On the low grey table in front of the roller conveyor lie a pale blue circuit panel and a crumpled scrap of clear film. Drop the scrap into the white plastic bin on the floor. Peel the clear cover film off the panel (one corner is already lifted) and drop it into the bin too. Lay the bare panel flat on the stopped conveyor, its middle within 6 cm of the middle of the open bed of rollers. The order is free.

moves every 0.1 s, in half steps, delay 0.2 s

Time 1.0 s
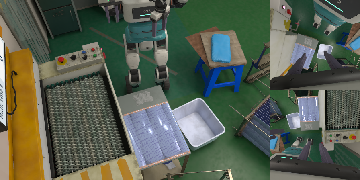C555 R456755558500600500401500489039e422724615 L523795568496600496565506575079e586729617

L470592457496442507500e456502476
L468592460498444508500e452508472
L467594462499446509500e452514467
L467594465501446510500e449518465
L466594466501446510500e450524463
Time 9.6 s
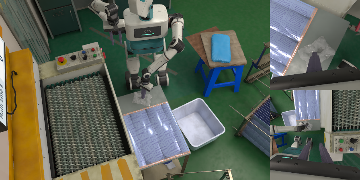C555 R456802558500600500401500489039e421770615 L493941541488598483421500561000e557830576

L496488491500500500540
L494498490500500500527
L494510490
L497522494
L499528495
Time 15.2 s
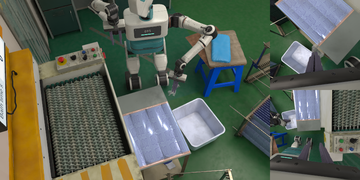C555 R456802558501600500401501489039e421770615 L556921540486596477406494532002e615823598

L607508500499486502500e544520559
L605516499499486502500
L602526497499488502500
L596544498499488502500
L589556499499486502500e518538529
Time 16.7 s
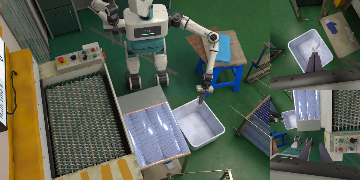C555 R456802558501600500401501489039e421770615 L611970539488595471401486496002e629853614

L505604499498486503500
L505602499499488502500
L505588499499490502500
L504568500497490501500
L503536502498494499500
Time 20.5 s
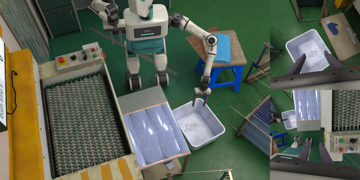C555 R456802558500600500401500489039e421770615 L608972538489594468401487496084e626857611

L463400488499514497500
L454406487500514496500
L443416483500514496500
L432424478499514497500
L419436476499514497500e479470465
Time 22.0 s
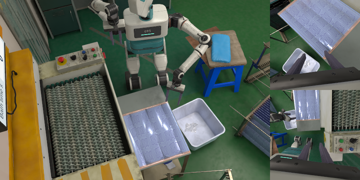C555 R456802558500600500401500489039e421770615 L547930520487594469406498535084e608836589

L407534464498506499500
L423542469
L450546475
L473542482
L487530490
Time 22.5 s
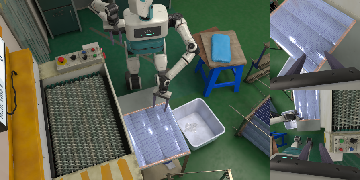C555 R456802558500600500401500489039e422770614 L523939511486594469409500541084e586844578

L496516495
hold
L500502500500500500500
hold
hold
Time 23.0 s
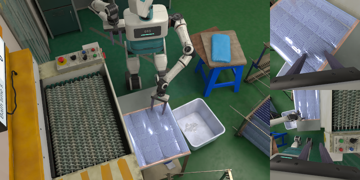C555 R456802558500600500401500489039e422770614 L520945509486594469409500541084e580849577

L500504500
L500510500
L500514500
L500518500
L502518504
L503518511
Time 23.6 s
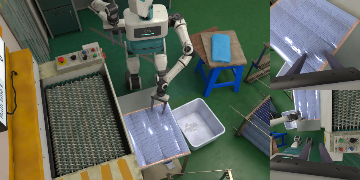C555 R456801559501600500401500489039e422770614 L520945509485594468409500541083e580850577

L505518524
L508518542
L511520555
L514520564
L515520569
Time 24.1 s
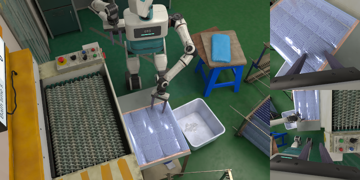C555 R456802558501600500401501489039e422770614 L521945514485593467409500541083e583848578

L514520571
L514520571
L514520571
L516518572
L516518572
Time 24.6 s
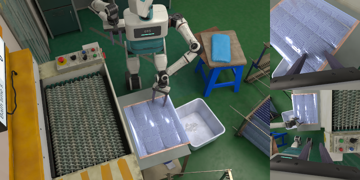C555 R456802558501600500401501489039e422770614 L524945529485593466409500541083e592845580

L514518571
L514518571
L514518571
L514518571
L514518566
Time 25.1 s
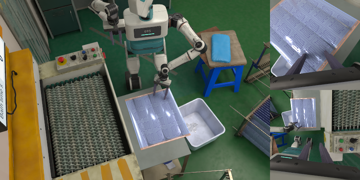C555 R456802558501600500401501489039e422770614 L527945546485593466409500541083e600845584

L513516556
L511516541
hold
hold
hold
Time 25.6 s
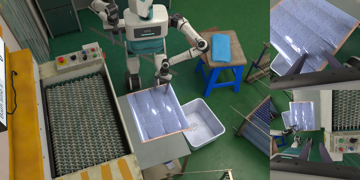C555 R456802558501600500401501489039e422770614 L529945557485593467409500541083e605847587

L501496505504500498540
L506488510505498499540
L511478509505488499540
L515464502504472500534
L516470500506456501500e497492498
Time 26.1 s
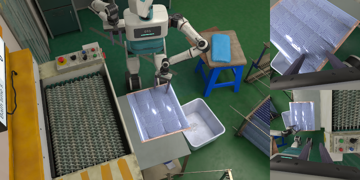C555 R456802558501600500401501489039e422770614 L530943558486594469408500539105e605846587

L516486500508446502500e490502494
L514494499510442503500e486506492
L516498500510440503500e488508493
L515500502508440502500
L515502502508442502500
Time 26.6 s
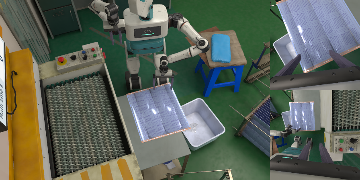C555 R456802558500600500401500489039e422770614 L534938558498596472400496494128e605845587

L514504504510442503500
L514504504510440503500
L514504504508440502500e495508497
L513506505508442502500
L511508504508442502500
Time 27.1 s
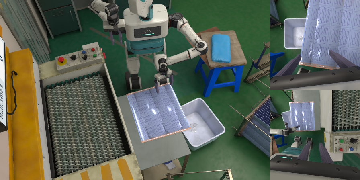C555 R456802558500600500401500489039e422770614 L538938559509598482419497441128e602849586

L510512503508446502500
L511522502505466503500
L510532499502488501500
L507530500
L502520501
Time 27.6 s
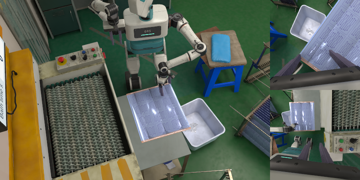C555 R456802558501600500401501489039e422770614 L541942560512599493452500412128e601853586

hold
L500504500
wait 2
L500506500
L500510500
L500514500
L500514500500500500500
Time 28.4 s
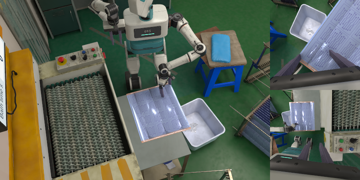C555 R456802558500600500401500489039e422770614 L541945560512599493452500412128e601855586

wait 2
L502514501500500500490
L502516501500500500490
L502514501500500500490
hold
L501516503500500500490
L502516504500500500490
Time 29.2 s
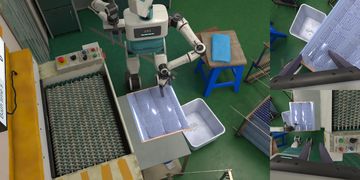C555 R456802558501600500401501489039e421770615 L541945560512599493452500412118e601855586

L502516504500500500490
hold
L502514504500500500490
L502516504500500500490
L502516504500500500490
L502516504498502499490
L502516504500502500490
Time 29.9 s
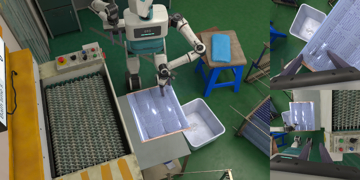C555 R456802558501600500401501489039e422770614 L541945560512599494452500412108e601855586

L502516504500500500490
L502516504500500500490
L504516505500500500490
L504516505500500500490
L504516505500500500490
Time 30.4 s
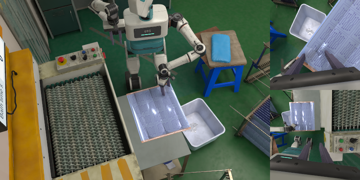C555 R456802558501600500401501489039e422770614 L541945560512599493452500412087e601855586

L504516505500500500490
L504516505500500500490
L502516504498500499490
L502516504498500499490
L502516504500502500490
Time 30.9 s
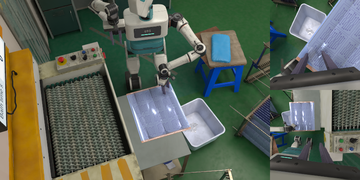C555 R456802558501600500401501489039e422770614 L541945560512599494452500412060e601855586

L502518504500502500490
L502516504500500500490
L504516505500500500490
L504516505500500500490
L504518505501500498490
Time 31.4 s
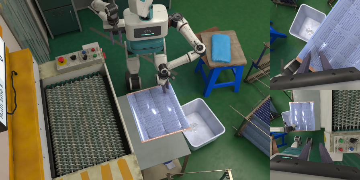C555 R456802558501600500401501489039e422770614 L541945560512599493452500412039e601855586

L502518504501500498490
L502516504500500500490
L504516505500500500490
L506518506501500498494
hold
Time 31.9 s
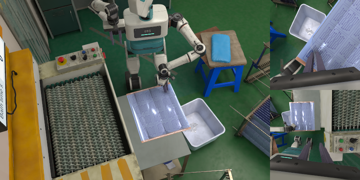C555 R456802558501600500401501489039e422770614 L541945559512599493452499412012e601855586

hold
hold
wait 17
L502510501501506498500
L498502492499512497500
L493490480498516496500
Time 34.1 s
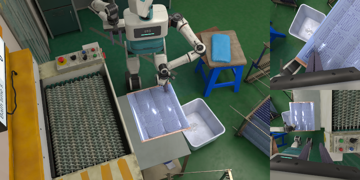C555 R456802558501600500401501489039e422770614 L541945559511599492452499412002e601855586

L489476468496518495495
L484462460494522494500
L481458454493524496500
L480454451493526496500
L478450447491530495500
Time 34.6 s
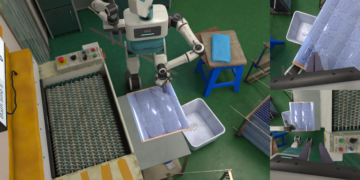C555 R456802558500600500401500489039e422770614 L538940552514598487438498422002e598852584

L475446444490532494500
L474442438490534494500
L473438435490536494500
L473438435490536494500
L472436437489536496500
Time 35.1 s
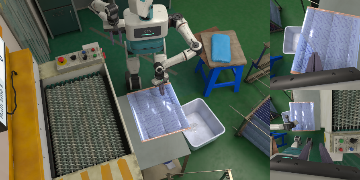C555 R456802558500600500401500489039e422770614 L531925536513596475418496443002e591844580

L473432440489536496500
L477428445488538493500e483456497
L481424449488536493500e487456499
L482420455490536494500
L484418460491536495500
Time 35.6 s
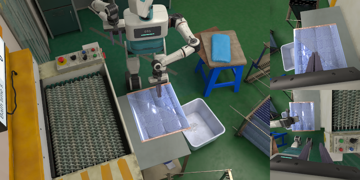C555 R456802558500600500401500489039e422770614 L524906520507592462403497475002e586834579

L487414467489528496500
L490410473488520500500
L496406479487516502500
L500404484487514502500
L502406492487514502500
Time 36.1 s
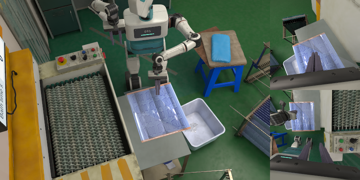C555 R456802558500600500401500489039e422770614 L521882511499588452400499501002e586825580

L505406499490514501500
L510406503490514501500
L509406508487514502500
L513406510487514502500
L515408511490514501500
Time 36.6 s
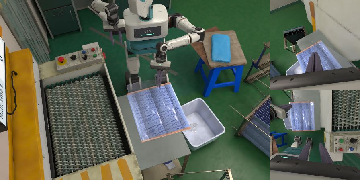C555 R456802558501600500401501489039e422770614 L522856510490582443401498515002e591815585

L522410513490514501500e528470528
L531414514487514502500e535474532
L541418517487514502500
L550426518490512501500
L562438520495506501500
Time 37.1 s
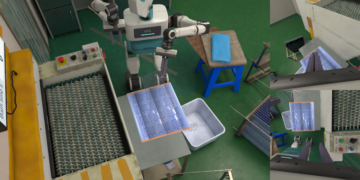C555 R456802558501600500401501489039e422770614 L528831513481575436404499528002e600808592

L576450521497498501500
L585466522500492500500
L588478524503490499500
L592490524503488499500
L594498522503488499500
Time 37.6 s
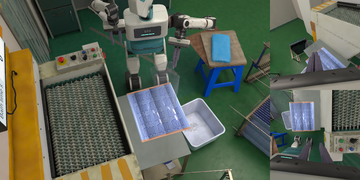C555 R456802558501600500401501489039e422770614 L548817519480572433404500528002e612807602

L594506522504490500500
L592510521505490499500
L594512522504488498500e535514544
L594512522503488499500
L594510522503490499500
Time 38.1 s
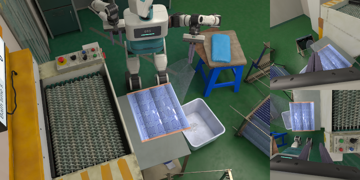C555 R456802558501600500401501489039e422770614 L574818525487574434402499518002e623811613

L595512521503490499500
L595512521503488499500
L592510521503488499500
L579508519503490499500
L567508516503492499500
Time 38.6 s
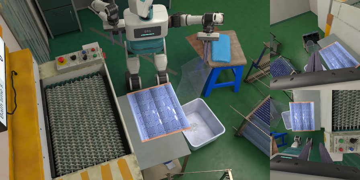C555 R456802558501600500401501489039e422770614 L599821531494575435400499508002e632817624

L553508513501494498500
L541506510501494498500
L522502506
hold
hold
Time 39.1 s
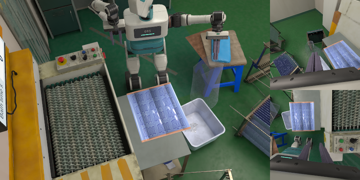C555 R456802558501600500401501489039e422770614 L614823534498576435400500502002e635821630

hold
hold
hold
hold
L500526500502500501500
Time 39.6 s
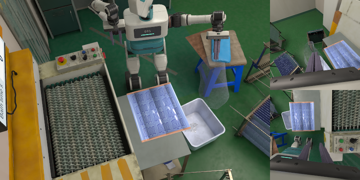C555 R456802558501600500401500489039e422770614 L615823535499576436400500502002e635821630

L500554500503498502500
L500582500505498503500
L499600502507498504500e514532531
L498608503507498504500e514532536
L500606504507496504500
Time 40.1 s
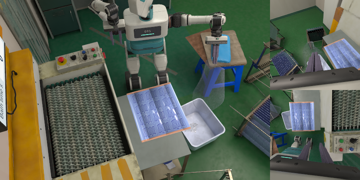C555 R456802558501600500401501489039e422770614 L615836535499578438400499500002e637826633

L500608504507496504500
L499608502507498504500
L499608502505498503500
L498608503507498504500
L498606503507498504500
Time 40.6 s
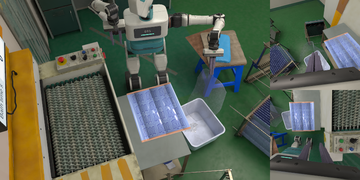C555 R456802558501600500401501489039e422770614 L614866535498582443400495498002e640834641

L501608503507496504500
L501608503505496503500
L498606503505498503500
L498606503507498504500e501510491
L499606502507496504500e499510486
